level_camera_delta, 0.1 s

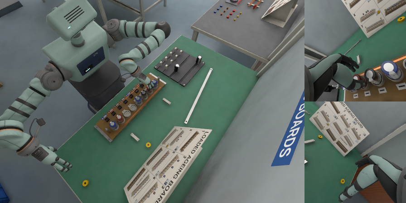R -382 603 64, 0 100 0, 77 0 -64, 81, tips 13 -10 103, 18 89 104, 3 90 105. L -61 729 472, 0 100 0, -95 0 32, 35, tips 12 -15 104, 20 -62 106, 4 -62 105. Base. Camera 832, -3 89 46, 100 3 0

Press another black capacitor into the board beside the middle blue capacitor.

R501499501500500500500t500500500i500500500m500500500 L546484546500492500509t501504500i500494500m501494500 B500500500
